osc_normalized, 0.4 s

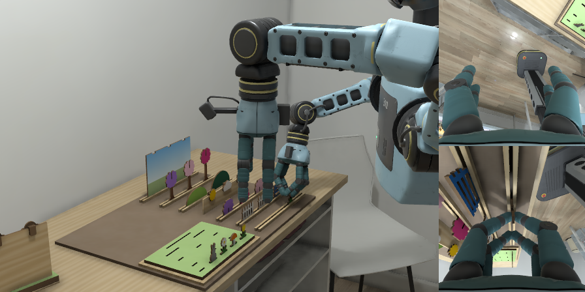R 308 -350 56, 16 34 -93, -91 43 0, 0, tips 19 -5 130, 19 9 130, -19 5 130, -19 -5 130. L 363 304 335, 0 0 -100, 0 -100 0, 112, tips 19 66 131, 19 -66 131, -19 -66 131, -19 66 131. Base. Camera 324 1222 676, 10 -95 -30, -99 -11 -1

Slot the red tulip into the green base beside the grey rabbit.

[0.023, 0.052, 0.215, 0.000, 0.000, 0.000, 1.00, 0.000, 0.000, 0.000, 0.000, 0.000, 0.000, 0.000, 0.000, 0.000, 0.000, 0.000, 0.000, 0.000, 0.000, 0.000, 0.000, 0.000, 0.000, -1.00, 0.000, 0.000, 0.000, 0.000, 0.000, 0.000, 0.000, 0.000, 0.000, 0.000, 0.000, 0.000, 0.000, 0.000, 0.000]
